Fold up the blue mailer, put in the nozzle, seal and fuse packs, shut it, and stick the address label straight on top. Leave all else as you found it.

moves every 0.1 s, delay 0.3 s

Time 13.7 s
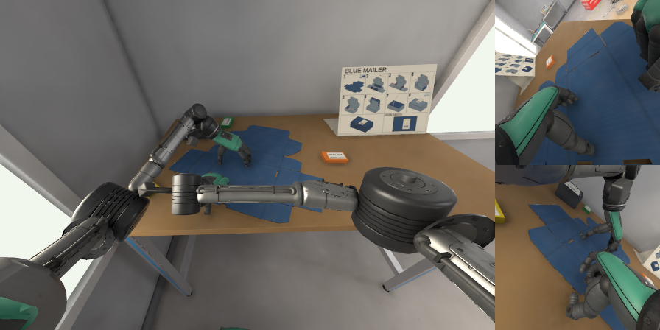C540 R472602332501599512511488599027t516517607i516576608m506544574r490540566l478539560e552552288 L483600375503599511401501511092t515507624i521400625m504401625r488400622l472400605e431569300

hold
R500503503
R500503503
Lt502491502
hold
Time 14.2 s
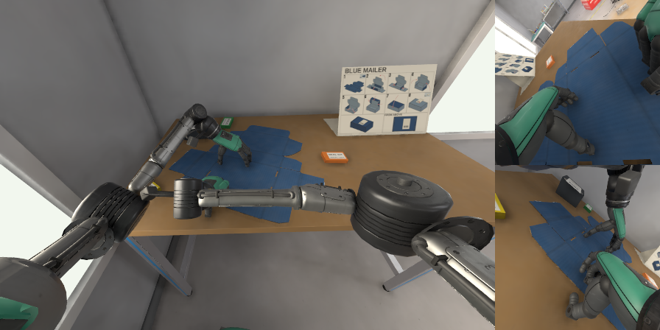C540 R471604332502599512511488599027t516517606i516576608m506544574r490540566l478539560e552553287 L483600375503599512401501511092t515507624i521400625m504401625r488400622l472400605e431569300

Li501502501
Lt502490502
R501503506
R503503512
R504503515 Lt502490502
R504503513
R503503510 L498520501
R503503509 Lt502489502
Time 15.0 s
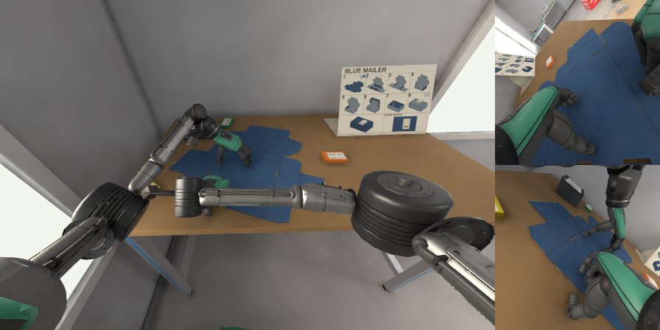C540 R472604333501599512511488599027t516517606i516576608m506544574r490540566l478539560e552553287 L483600375503599512401501511091t515507624i521400625m504400625r488400622l472400605e431569300

R502504509 Li500503501m500501501
R503504509t499501500
L498521501
R502504508
R502504509
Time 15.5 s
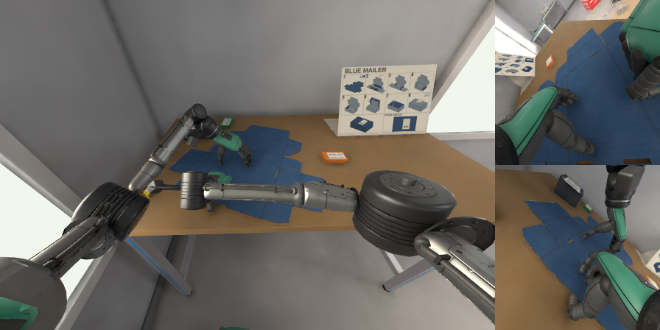C540 R473604337501599512511488599029t517516607i516576608m506544574r490540566l478539560e553553287 L483600375503599512401501511091t515507624i521400625m504400625r488400622l472400605e431569300

R503504509t499503499 Lt503488502
R503503509t499504499 Li501503500
R503502509t498505498 Lm501502500
R503500509
R503498509 Lt504488502
R503497509t498506497 Lt504487502
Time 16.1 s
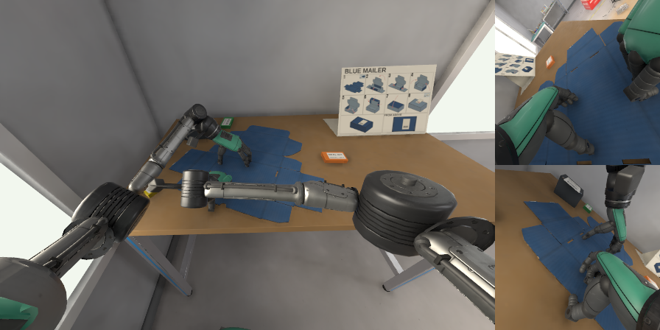C540 R473604337501599512511488599030t517515608i516576608m506544574r490540566l478539560e553553288 L483600375503599512401501511091t514507624i521400625m503400625r488400622l472400605e432569300

R503496509
R503496510t497507496 Lm502502501
R503496510 Li501504501
R503497510
R503497509t497507495 L498522501m502503501
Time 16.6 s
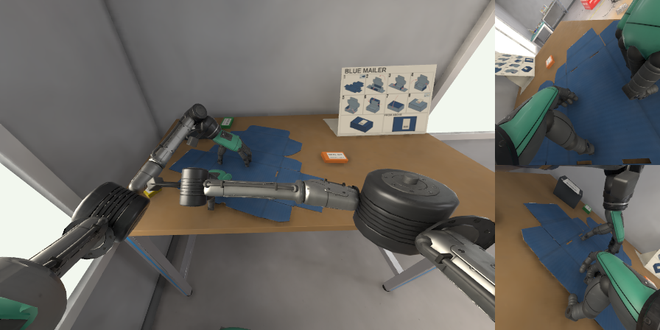C540 R473602337501599512511488599029t517515608i516576608m506544574r490540566l478539560e553553288 L483600375502599512401501511091t514506624i521400625m504400625r488400622l472400605e432569300

R503497509 Lt505487502
R504497510
Rt497505495
Li501505502
hold
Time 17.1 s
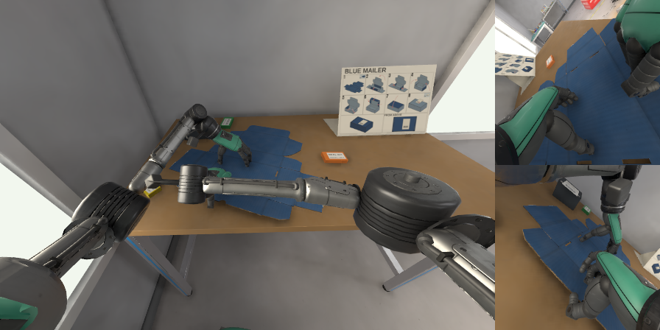C540 R473600337501599512511488599027t516518607i516576608m506544574r490540566l478539560e553552288 L483600375503599512401501511091t514506624i521400625m504400625r488400622l472400605e432569300

Lm502504501
Lt506487502
R504497513
R506489516
R508484520t497504496 Li501505500
R509484523 L498522500497501499500
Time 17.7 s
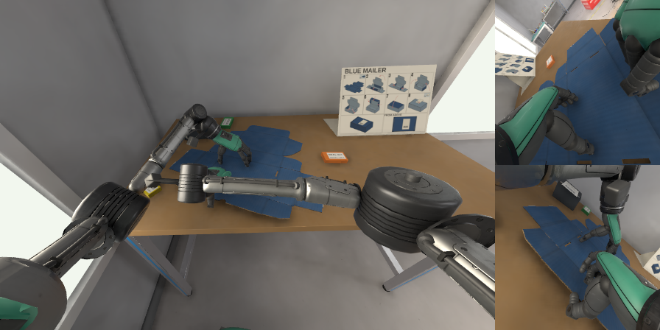C540 R473600337501599512510488599026t516518606i516576608m506544574r490540566l478539560e553552288 L483600375503599512401501511091t514506624i521401626m504400625r488400622l472400605e432569300

R510487525t497503496
R511489527 Lt508486503i501504501
R508494518t497502497
R501498500 L498523501t509486503m501503500
R495504485t498498499e499500500
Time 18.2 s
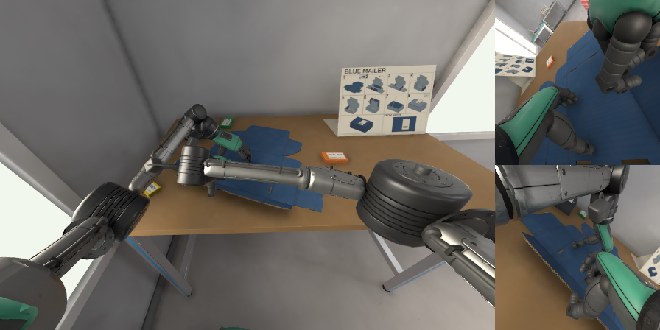C540 R475592342501599512510488599026t516519606i516576608m506544574r490540566l478539560e554548289 L483600375503599512401502511090t513506624i521401625m504401625r488400622l472400605e432569300

R490508478t501496501e497502500 Lt508486502
R491515480t503495502e496506499 L498522500
R492522485e496510499 Lt508487502i500503501
R495527491e496511498 Lm499501500
R497530496e497516496
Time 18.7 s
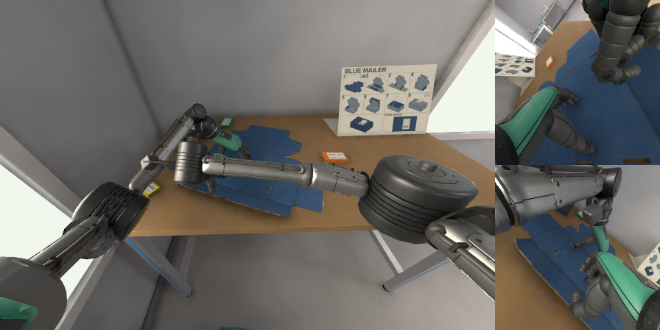C540 R474590338501599512511487599023t514522605i516576608m506544574r490540566l478539560e554547289 L483600375503599512401502512089t514506625i522401625m505402625r488400622l472400605e432569300

R500524503e499520495 Lt509487502
R503515511e501516496 L499521500i500503500
R506507517t500499500 Lm500499500
R506502519 Lt509488502
R509498516502501500500i500501500 Lm500499501
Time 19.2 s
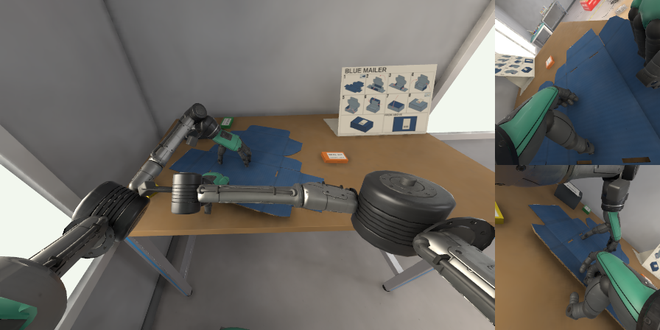C540 R472602332502599512511487599027t516518606i516576608m506544574r490540566l478539560e552554287 L483600375503599512401501512089t514506624i521401626m504403625r488400622l472400605e432569300

R513491512507500500500 Lm500498501
R519485509511500499500 Lt509488502
R524482508512501498500 Li499503501
R529481509511503498500 Lm499497500
R534482511510505499500e526489499
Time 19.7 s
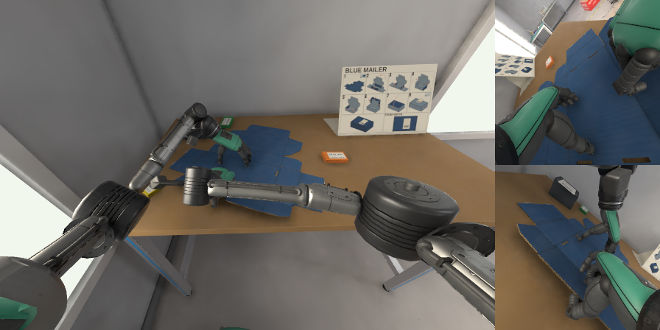C540 R476601339502599516511483598028t516517606i516577608m506544574r490540566l478539560e556555287 L483600375503599512401501512089t514506624i521401625m504403625r488400622l472400605e432569300

R537486514507506499500 Lm500496500
R538490518505506499500t498501499 Lt510488502i500503501
R536496524502506499500t497502499
R533502529501505499500t496502499 Lt509489502m501498501
R526509531t496503499e512498497 Lt509490502i502503501
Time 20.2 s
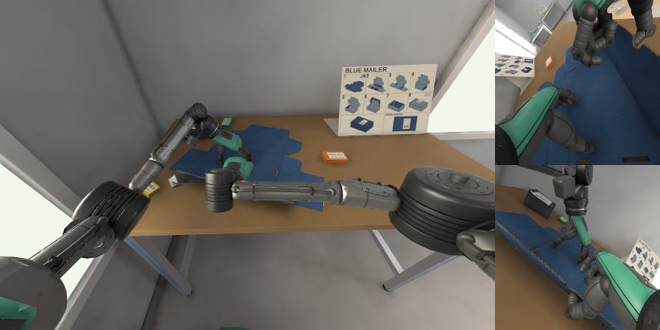C540 R491591343506594535516465592029t518516607i516577608m506544574r490540566l478539560e568551286 L483600375502599512401501512090t515505625i520401625m503401625r488400622l472400605e432569300

R518514527501501499500t496503499 Lm501499501
R510513520 Li502503501
R504509512 Lt506494501i502501500m501499500l500499499
Lt502492502i501503501m501501500l501500500
R501505505500501500500 Lt501487502i500506501m501503500
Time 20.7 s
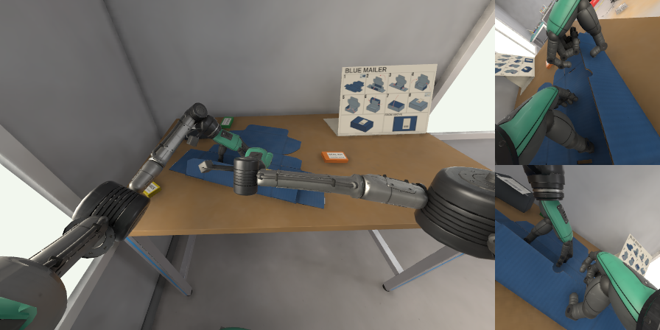C540 R505591354509592538521461590028t516517606i516577608m506544574r490540566l478539560e576550285 L483600375502599512401501512089t515505625i520401626m503400626r488400622l472400605e432569300

Lt501483502i500508501m501504500l500501501
Lt502481502i501509501m500505500
hold
Lt502483502i501508502
Rt500500499 Lt502487501i502506501m500502500
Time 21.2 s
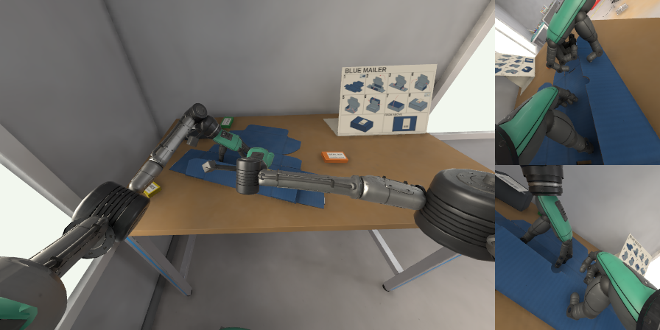C540 R506592356509592539522460589027t515518606i516577608m506544574r490540566l478539560e575551285 L483600375503599512401501511089t513505625i519401626m504401625r488400622l472400605e432569300

Lt502491501i502504501m501500500
Lt502493501
Lt502495501i502502500
Lt502496501m500499500
Rt500499500 Lt502497501i502501500
Lt502497501
L497521501t502498501i502500501m500498501
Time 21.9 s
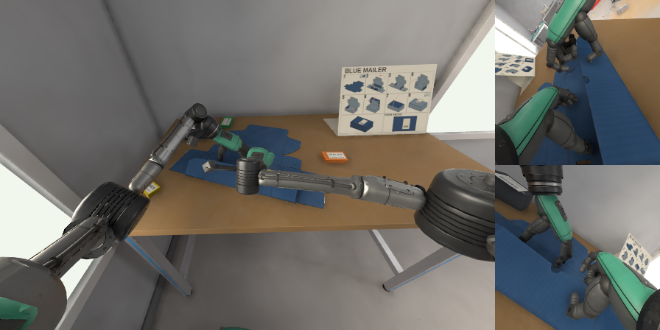C540 R506592356509592539522460589027t515518606i516577608m506544574r490540566l478539560e575551285 L483600375503599512401501511088t513505624i519402625m504403625r488400622l472401605e432569300

L496521500
Lm500498500
Rt501500500 Lt503499500
Lt503496501i501502500m501499500
Lt503494501
hold
Lt503496501
Lt503497501i502501501
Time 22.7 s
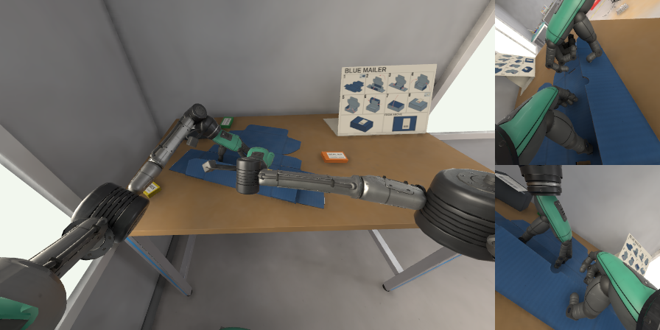C540 R506592356509592539522460589028t516517606i516577608m506544574r490540566l478539560e575551285 L483600375503599512401501511089t512505624i519401626m504402625r488400622l472401605e431570300

hold
Lt503498500i502501500
hold
Lt503496501i502502500
Lt503497501i502501500
hold
Lt503498501
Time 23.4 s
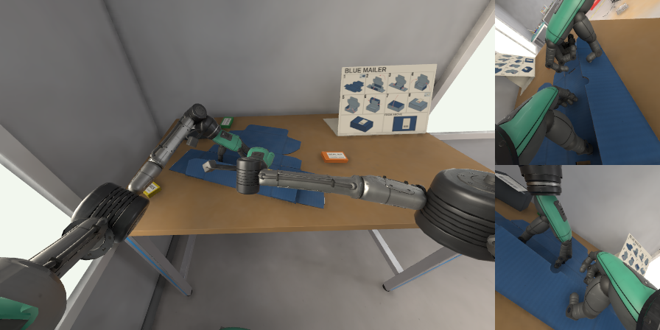C540 R506592356509592538522460589028t516517606i516577608m506544574r490540566l478539560e575551285 L483600375503599512401501511089t512506624i519401625m504402625r488400622l472401605e431570300

hold
Lm500499501
hold
Li502500501
Lt503499500m500499500
hold
Li501500500
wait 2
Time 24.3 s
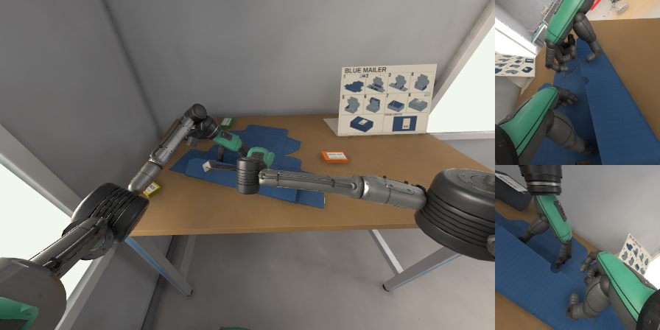C540 R506592356509592539522460589028t516517606i516577608m506544574r490540566l478539560e575551285 L483600375503599512401501511089t512506624i520401626m504402625r488400622l472401605e431570300

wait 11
R500497503
R500482499501500499500
R500469494e506485501
R501463491t499500500e507481501
R502471492
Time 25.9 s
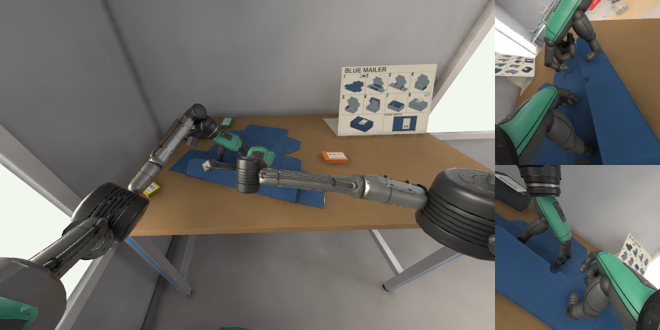C540 R506591355509592539522460589028t517517606i516577608m506544574r490540566l478539560e576550285 L483600374503599512401501511089t512506624i520401625m504402625r488400622l472401605e431570300

hold
R500499502
hold
hold
hold
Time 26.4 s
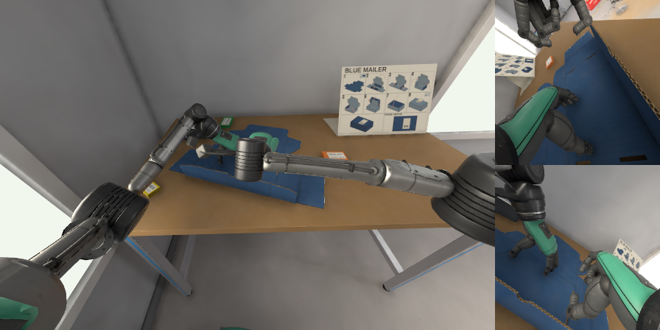C540 R507577351510591540522459589028t516517606i516577608m506544574r490540566l478539560e578544285 L483600374503599512401501511089t512506624i520401625m504402625r488400622l472401605e431570300

hold
R499503505
R498504507
hold
R499503505
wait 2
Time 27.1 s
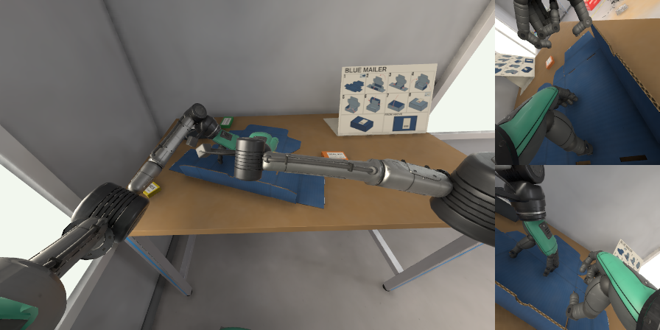C540 R507577351510591540522459589028t516517606i516577608m506544574r490540566l478539560e578544285 L483600374503599512401501511089t512506624i520401625m504402625r488400622l472401605e431570299

R506499489495497501500 L490501503t503497501i501502500m500501500r500508500l500505502
R513496475490494502500 L484481505t503488502i501507501m500503500
R517494467488493502500e530494487 L482461508t503474502i500515502m500508501r500506500
R516492464488493502500e528493486 L485448505t503460497i500521501m500511500
R515492465489494502500e525495486 L485450502500499499500t503461494i500520500m500512500r500502500l500502501
R511495474491495501500 L488463501500498499500t500516498i500494498m500502499r500505500l501511502
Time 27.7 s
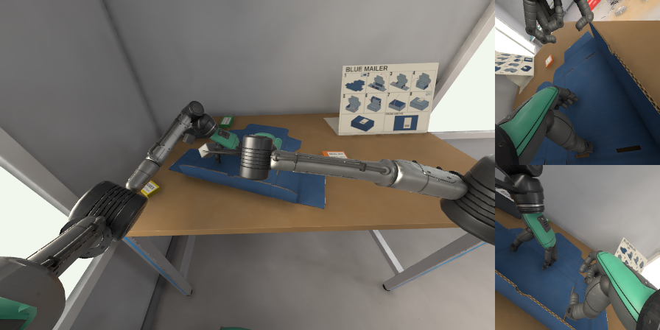C541 R509577345507594534519465592028t516517606i516577608m506544574r490540566l478539560e583544281 L480598374502600510401501511084t514502625i521403626m504402625r488406622l472405607e430568298

R505499488 L494483501t498524501i500492499m500503500r500510500l501517502
R501501497 Lt498520502i500497499m500507500r500512500l500515501
R500501500499500500500 L500502501t499496499i500510499m500512500r500512500l500512500
Lt500489499m500512500r500512500l500505500
Lt500489500i500511500m500512500r500512500l500505500
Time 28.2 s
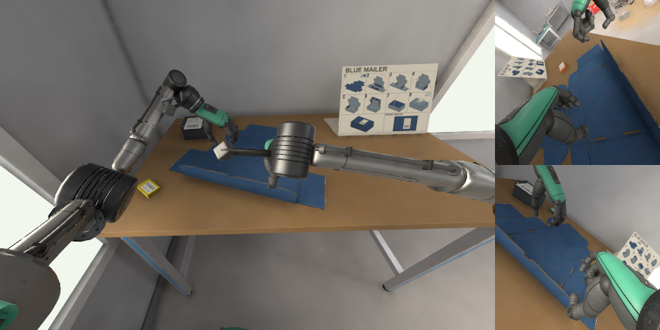C541 R515574332502598520511480597028t516517606i516577608m506544574r490540566l478539560e593542276 L474577376505599510401504510055t516484625i521414626m504413625r488412622l473416609e428559303

R500499499 L500499499t501494499i500504500m500501500r500505500l500499500
Lt502479495i500512498m500505499r500503500l500502500
Lt500500501i500502500m500503500r500502500l500503500
R500501500 Lt499501501i500504500l500503500
Lt499501501m500501500
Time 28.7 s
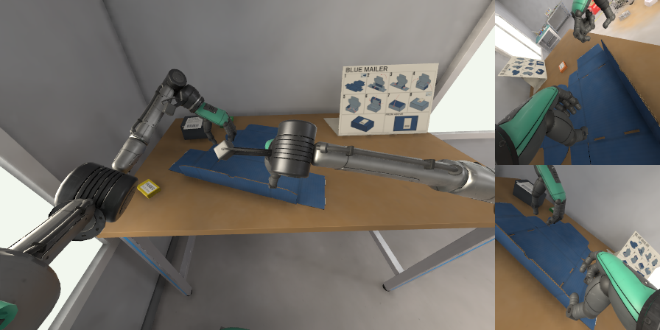C541 R515574331502598519511481598028t516517606i516577608m506544574r490540566l478539560e594542276 L474578376505599510401504510033t515477624i521428625m504429625r488430622l472428609e428559302

Lt500502500i500499500m500501500
R500500498 L499498497500497500500t500494499i500502500m500502500
R499499495 L497496493500493499500t500503501i500500501m500501501
R498499493499499500500 L496494491500491498500
R498499493 L495493490500490498500
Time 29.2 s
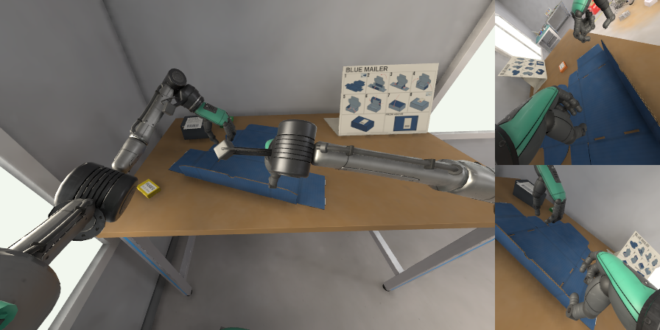C541 R515574331502598519511481598028t516517606i516577608m506544574r490540566l478539560e594542276 L474577376505599510401504510023t515471624i521433625m504432625r488432622l472430609e428559302

R498500496499500500500 L495495488499487498500
R497501500 L493498485499484498500
R496502502 L492499483499482497500
R496502502 L492499482499482496500
R496502501 L493499483499482496500
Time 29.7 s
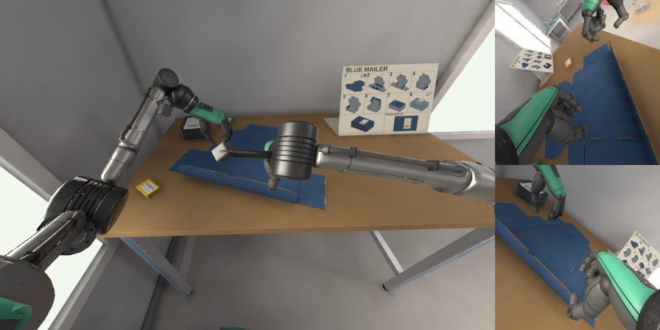C541 R514574329502598518510482598028t516517606i516577608m506544574r490540566l478539560e594542276 L472575372505599510400506493025t515473625i521433626m504433626r488432622l472430609e422565298

R496502501 L493500483499482497500
R496502502 L493500483499481497500
R496502502 L493500482499482497500
R496502501 L492499482499482497500
R496502501 L492499482499482497500
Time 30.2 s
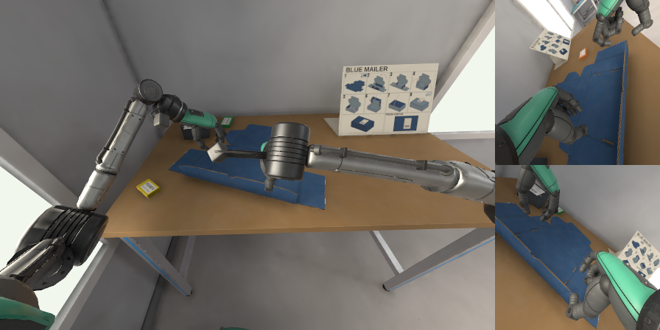C541 R512575330502598518510482598028t516517606i516577608m506544574r490540566l478539560e592542277 L468574363507599511408511462026t515473625i521433626m504433626r488432622l472430609e412574287

R495502502 L493499483499482497500
R495502502 L493500483499482497500
R496502502 L493500483499481497500
R497502502 L493500483499482497500
R498501501 L495499488500488498500
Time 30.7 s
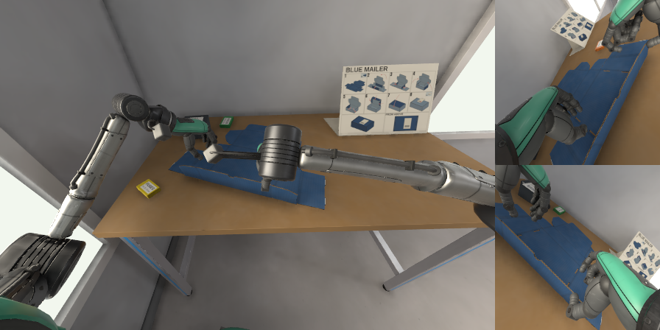C541 R510576331502598518510482598028t516517606i516577608m506544574r490540566l478539560e590543278 L464574354509599513426515434026t515473625i521433626m504433626r488432622l472430609e404579277

L498499495500495499500
hold
hold
hold
L500500499
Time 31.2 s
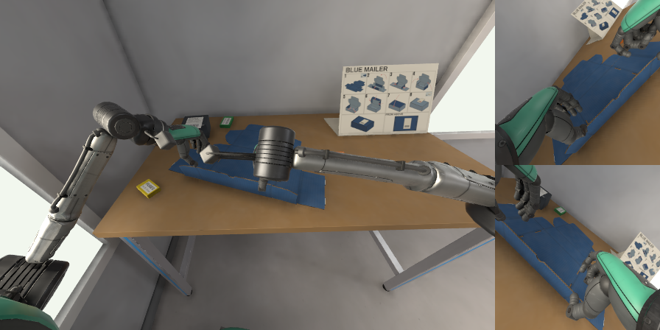C541 R509577331502598518510482598028t516517606i516577608m506544574r490540566l478539560e588544279 L461574348510598515445518418026t515473625i521433626m504433626r488432622l472430609e401582269

R500499499
R500498498
R500497496
hold
hold
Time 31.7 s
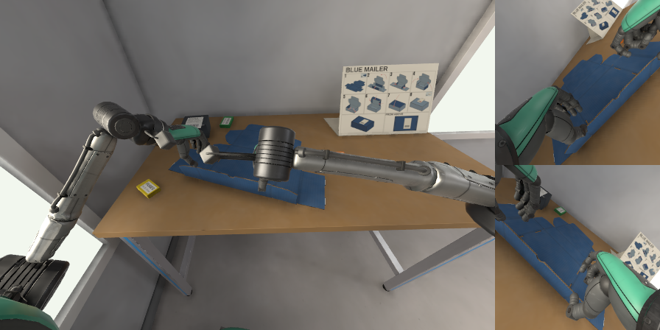C541 R509577331502598518510482598028t516517606i516577608m506544574r490540566l478539560e588544279 L461574348510598515445518418026t515473625i521433626m504433626r488432622l472430609e401582269

hold
R501511503498500500500 L501510503498500501500
R501522506496500501500 L502521505497500502500
R501529509496500501500e500509499 L503527507496500503500
R502528509496500500500 L502527507497500503500
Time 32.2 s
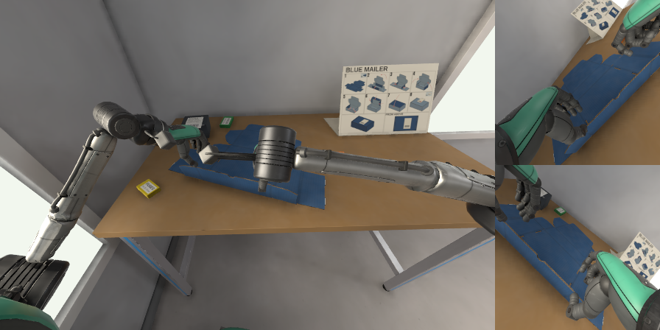C541 R509576330502598518510482598028t516517606i516577608m506544574r490540566l478539560e588543279 L461574348510598515445518418026t515473625i521433626m504433626r488432622l472430609e401582269

R502527508496500500500 L502526507497500502500
R501525507496500501500 L502524506497500502500
R500516504 L502515503
R501506501
R500501500500500500500
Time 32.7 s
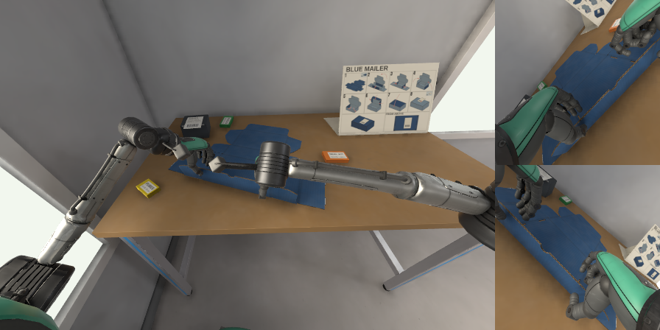C541 R509589334502599511510489599028t516517606i516577608m506544574r490540566l478539560e588548278 L462586351506599509445511417026t515473625i521433626m504433626r488432622l472430609e402584269

hold
hold
Rt501503500i500497500 Lt500497500i500505500m500504500r500503500l500503500
Rt501505500i500495500 L500500500t500495500i500507500m500506500r500505500l500505500
Lt500495500i500507500m500506500r500505500l500505500
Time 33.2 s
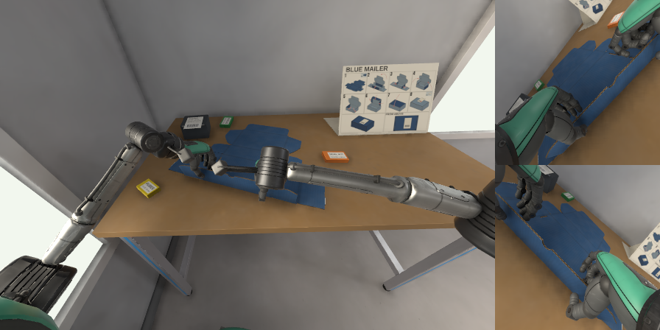C541 R509593335501600509510491599028t516517606i516577608m506544574r490540566l478539560e588550278 L463590352505600507444509417026t515473625i521433626m504433626r488432622l472430609e403584269

Ri501495500 Lt500495500i500508499m500506499r500505500l500505500
Rt500502500i500495500 Lt500495499i500507499m500506499r500505500l500505500
Ri500495500 Lt500495500i500507500m500506500r500505500l500505500
Rt500501500i500495500 Lt500495500i500505500m500505500r500505500l500506500
Rt501503500i501495500 Lt500496500i500505500m500505500r500505500l500506500
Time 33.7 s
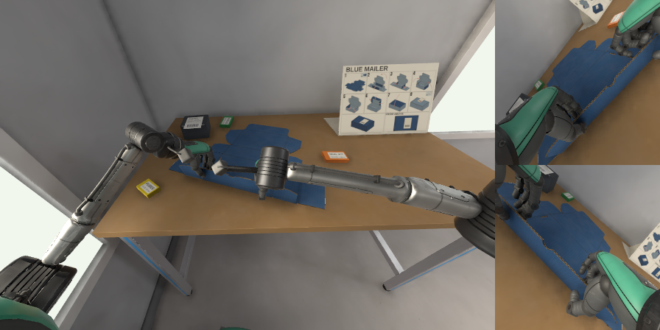C541 R509593335501600509510491599020t517522606i517571608m506544574r490540566l478539560e588550278 L462590352505600507444509417012t515468625i521442626m504440625r488438622l472436609e403584269

Rt501504500i501495500 Lt500499499i500502499m500501499r500506500l500507500
Rt501504500i501495500 Lt501491497i500506498m500501499r500508500l501508500
Rt500504500i500495500 Lt502482493i499510495m500503498
Rt500504500i500495500 Lt502477491i499512495m501505498
Rt500504500i500495500 Lt502480492i499513494
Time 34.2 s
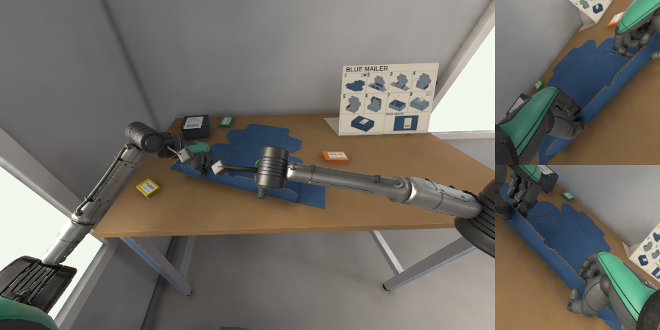C541 R509593335501600509510491599012t517526607i518563608m506544574r490540566l478539560e588550278 L462590352505600507444509417003t515465625i521447626m504447625r488446622l472445609e403584269

Rt500504500i501495500 Lt502481492i499515494r500501500
Rt500504500i501495500 Li499516494m500503499r500501500l500501500
Rt500504500i501495500
Rt500504500i500496500
Rt500504500
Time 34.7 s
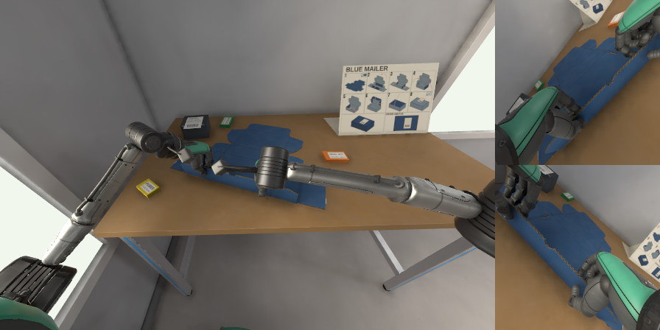C541 R509593335501600509510491599003t517532607i519556608m506543574r490540566l478539560e588550278 L462590352505600507444509417000t516461623i520447626m505449624r488452622l473450609e403584269

Rt500501500i500499500
Rt501503497i501495497m500500499r500500499l501500499
Rt501508495i502491494m500500497r500500497l501500497
Rt502511492i503488491
Rt501511493i502489492m500500497r500500497
Rt501512493i503488492m500500497r500500497l500500498
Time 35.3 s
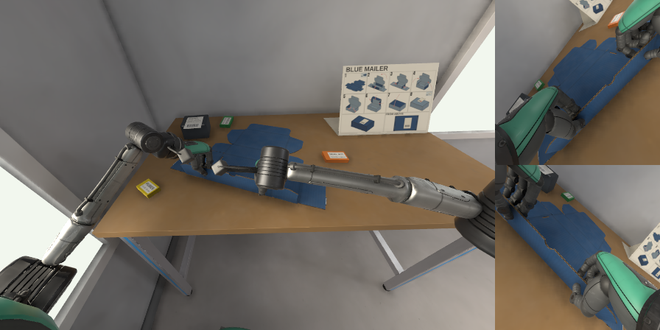C541 R509593335501600509510491599000t517536607i519552609m506543574r490540566l479539560e588550278 L462590352505600508445509417000t516461624i521447626m504450624r488452622l473451609e403585269

Rm500500497l500500498
Rm500500497r500500497l500500498
Rm500500497r500500497l501501498
R501499499500499500500 L501500499
R507499495500498500500m500500497r500501497l500501498 L506499493500498500500
R514499492500496500500 L511499485500496500500t501482493m500503498
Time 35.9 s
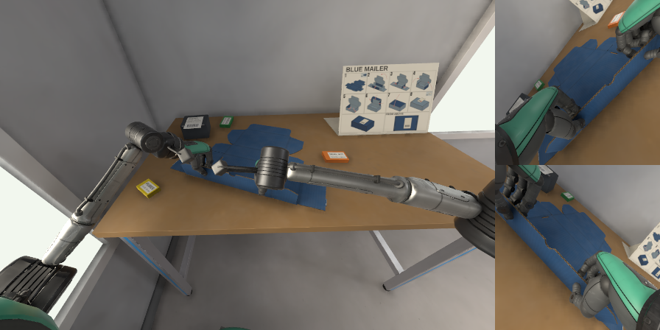C541 R509593335501600509511491599000t518536606i519551608m506544568r490540560l479540555e588550278 L462590352505600507445509417000t516461624i521447626m504450624r488452622l473451609e403584269

R518499490500495500500 L515499481500495500500
R519499489500495500500m500500497r499501499l500501498 L516500480500495500500
R518500489500495500500e522495485 L515500481499495500500
R518500490500494500500 L515500481499495500500
R518499490500494500500m500500497r500501499 L515500481500495501500
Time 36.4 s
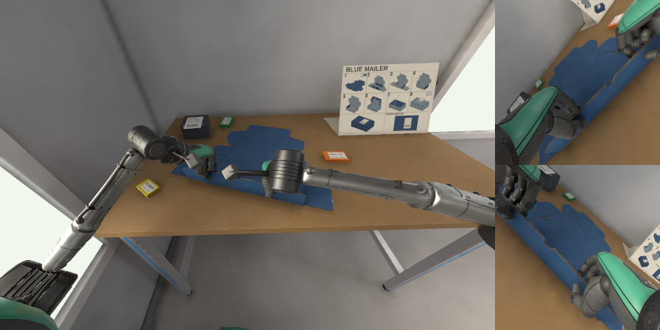C541 R515593332500600509505491599000t518536606i519551608m506545566r490541557l479541553e593550275 L467590346505600508449509414000t516461624i521447626m504450624r488452622l473451609e403586267

R518500490500495500500 L515500481500496500500
R518499490500495500500 L515499482500496500500
R517499491500495500500 L514499483499496500500
R511499494 L509499489
hold
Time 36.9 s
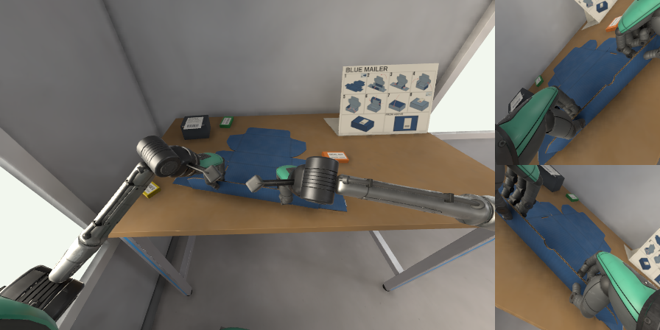C541 R524594327499600509496491600000t518535606i519551608m506546564r490542556l478542551e604549267 L475590337504600508457509410000t516462624i521447626m504450623r488452622l473451609e406589266

L499500500500500501500
hold
L500500500500500500500
R501500500t500510495i502491494r500501500 Lt500486495i499512495m500502499
Rt500503498i501497498m500499500 Lt500495499i500504499m500501500
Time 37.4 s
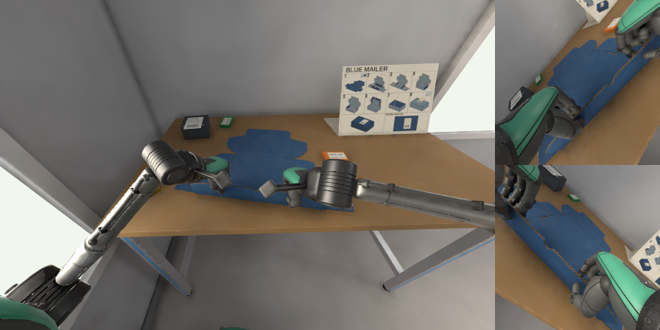C541 R527593325499600509492491599000t518535606i519550608m506546563r490542556l478542551e609548262 L478590333503600508460509409000t516462624i521447626m504450623r488452622l473451609e408590266

Rt500499500i500501500m500500501r500499500 Lt500501500i500499500m500499500r500499500
Rt500499500m500501500r500499500 Lt500501500i500499500m500498500r500498500l500498500
Rt500498500i500502500m500501500 Lt500501500i500498500m500498500r500497500l500497500
Rt500497500i499503500 Lt500502500i500498500m500497500r500497500l500496500
Rt500494500i499507500m500499501r500500501l500499501 Lt500506499i500491500m500493500r500493500l500494500
Rt499490500i498514500m500499505r500498503 Lt499510500i500486500m500489501r500487500l500486500
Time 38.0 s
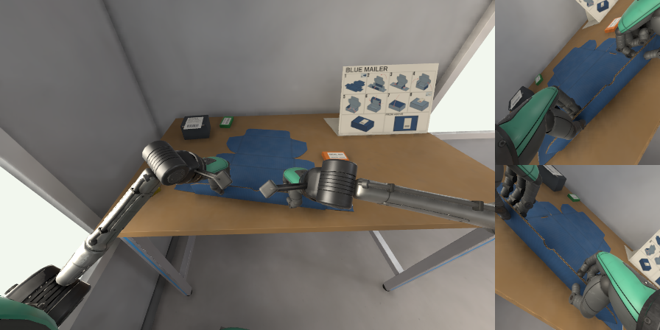C541 R528594325499600509493491599000t519534606i519551608m506546564r490542556l478542551e609548262 L478590333504600508460509409002t516464624i521445626m504449624r488451622l473450609e408590266

Rt498487500i498518500m500498507r500499506l501498505 Lt499508500i500491499m500490501r500489500l500486500
Rt497486503i498518500m500500506l500499504 Lt499503500m500493501r500491500l500490500
Rt498492501m500499505r500500503l501498504 Li500501499r500495500l500495500
Rt499497500m500499504r500500502l501498503 Lm500498501
Rt500501498r500500502l501499503
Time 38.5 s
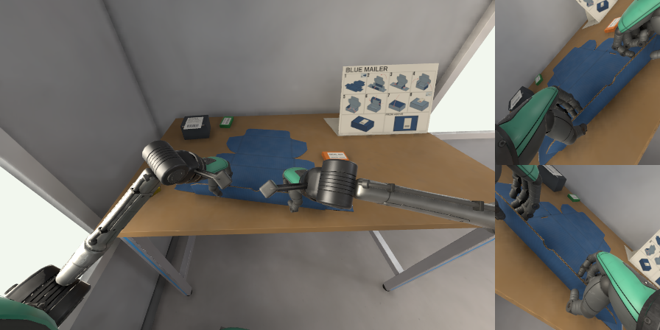C541 R528593325499600509492491599020t517521606i517568608m506545569r490540560l478540554e609548262 L478590333504600508460509409022t515473624i521434626m504437624r488438622l473435609e408590266

Rr500500502
Rm500500501r500500502
Rr500500502l500501501
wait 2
R500485497502500500500 L499485497502500499500t500502501i500498500m500498500r500498500l500498500
R500470493505500500500 L499471494504500498500
R500462491506501500500e505484498 L500462493506501498500r500498500
